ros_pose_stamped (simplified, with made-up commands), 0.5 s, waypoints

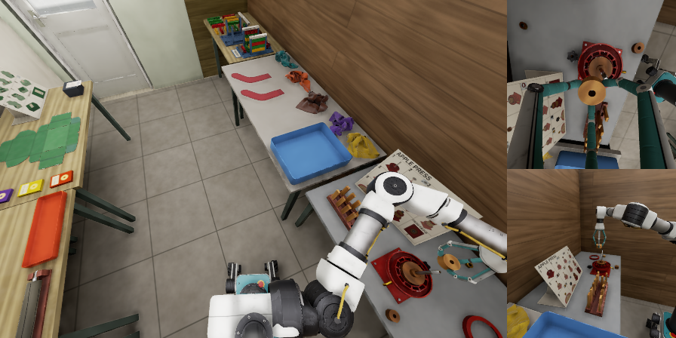R 147 -753 278, 0 -1 -100, -2 100 -1, 47, tips 0 -28 198, 26 15 199, -27 16 199. Base. Camera 115 -14 1049, 52 -1 -85, -3 -100 -1
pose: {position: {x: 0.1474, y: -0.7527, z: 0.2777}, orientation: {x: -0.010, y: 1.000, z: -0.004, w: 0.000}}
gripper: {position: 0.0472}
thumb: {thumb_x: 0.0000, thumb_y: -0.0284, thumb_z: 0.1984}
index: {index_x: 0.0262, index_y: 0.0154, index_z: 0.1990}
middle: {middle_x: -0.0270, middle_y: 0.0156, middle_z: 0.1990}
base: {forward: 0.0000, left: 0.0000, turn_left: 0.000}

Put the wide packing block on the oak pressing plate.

pose: {position: {x: 0.1185, y: -0.7298, z: 0.2702}, orientation: {x: 0.054, y: 0.999, z: 0.000, w: 0.000}}
gripper: {position: 0.0326}
thumb: {thumb_x: 0.0000, thumb_y: -0.0111, thumb_z: 0.1939}
index: {index_x: 0.0005, index_y: 0.0008, index_z: 0.1902}
middle: {middle_x: -0.0022, middle_y: 0.0012, middle_z: 0.1910}
base: {forward: 0.0000, left: -0.0001, turn_left: 0.000}
